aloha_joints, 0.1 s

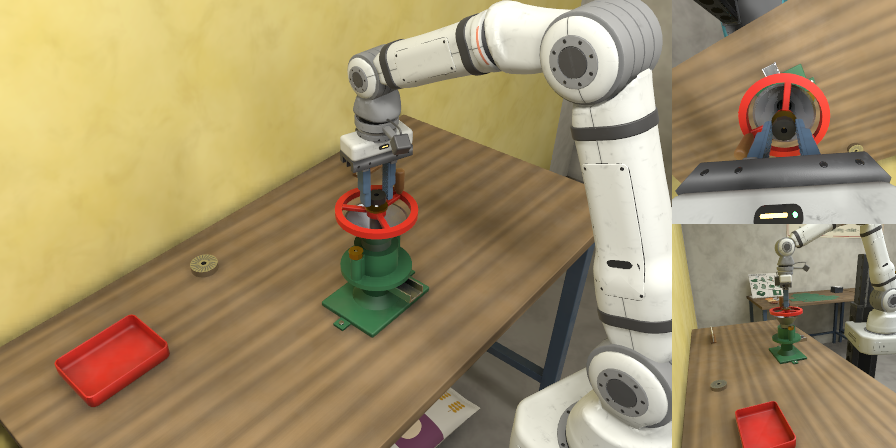R joints 78 17 101 0 63 -167, 166 -486 1062, 0 1 -100, 100 -1 0, 32. Torso joints 481. Base. Camera 644 321 1709, -35 -72 -60, -88 46 -3
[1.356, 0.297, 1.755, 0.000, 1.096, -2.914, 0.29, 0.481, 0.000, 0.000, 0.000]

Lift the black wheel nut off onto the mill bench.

[1.357, 0.288, 1.740, 0.000, 1.119, -2.909, 0.01, 0.481, 0.000, 0.000, 0.000]
